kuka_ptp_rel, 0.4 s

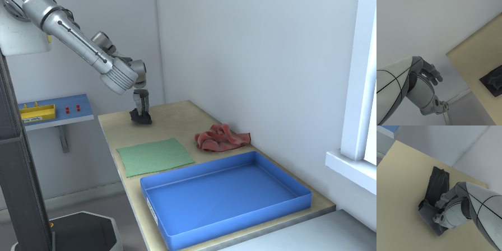R joints 38 28 -76 105 37 -64 15, 465 0 55, -9 -25 -96, 35 90 -27, 3, tips 18 46 134, 26 65 136, 6 67 135, -11 60 131. L joints 30 76 -76 132 6 -59 90, 477 306 178, 0 0 -100, -100 2 0, 50, tips 13 -17 134, 25 -84 135, 6 -84 136, -11 -84 131. Torso joints 924. Base. Camera 154 -1498 571, 32 87 -37, 93 -37 -6

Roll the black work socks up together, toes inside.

R: PTP_REL {A1 8.92, A2 -8.59, A3 -4.67, A4 -9.74, A5 9.62, A6 -8.85, A7 -7.02}
R: GRIP(0.1)
L: PTP_REL {A1 -0.02, A2 -0.02, A3 -0.01, A4 0.05, A5 -0.06, A6 -0.08, A7 0.02}
L: GRIP(50.0)
